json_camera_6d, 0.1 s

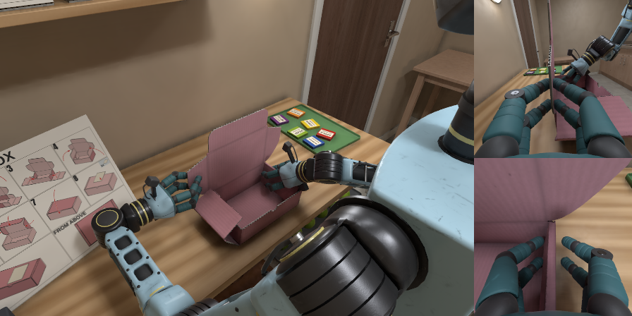R 108 56 942, -53 14 84, 75 -38 54, 25, tips 19 -21 132, 19 21 131, -19 20 131, -19 -24 132. L -105 65 778, 76 -39 52, 65 55 -52, 0, tips 19 5 131, 19 -8 131, -19 -6 131, -19 7 130. Base. Camera 659, 1 -79 -61
{"right": {"position": [0.108, 0.056, 0.942], "rotation": [-0.393, -0.915, -0.095, 0.753, -0.380, 0.537], "gripper": 0.025, "thumb": [0.019, -0.021, 0.132], "index": [0.019, 0.021, 0.131], "middle": [-0.019, 0.020, 0.131], "ring": [-0.019, -0.024, 0.132]}, "left": {"position": [-0.105, 0.065, 0.778], "rotation": [0.083, -0.736, -0.672, 0.648, 0.552, -0.524], "gripper": 0.000, "thumb": [0.019, 0.005, 0.131], "index": [0.019, -0.008, 0.131], "middle": [-0.019, -0.006, 0.131], "ring": [-0.019, 0.007, 0.130]}, "base": [0.000, 0.000, 0.000]}

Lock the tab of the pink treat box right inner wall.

{"right": {"position": [0.106, 0.062, 0.946], "rotation": [-0.435, -0.889, -0.145, 0.759, -0.448, 0.473], "gripper": 0.025, "thumb": [0.019, -0.021, 0.132], "index": [0.019, 0.020, 0.131], "middle": [-0.019, 0.021, 0.131], "ring": [-0.019, -0.020, 0.131]}, "left": {"position": [-0.105, 0.066, 0.781], "rotation": [0.086, -0.738, -0.670, 0.648, 0.552, -0.525], "gripper": 0.000, "thumb": [0.019, -0.009, 0.125], "index": [0.019, 0.018, 0.116], "middle": [-0.019, 0.016, 0.118], "ring": [-0.019, -0.015, 0.117]}, "base": [0.000, 0.000, 0.000]}
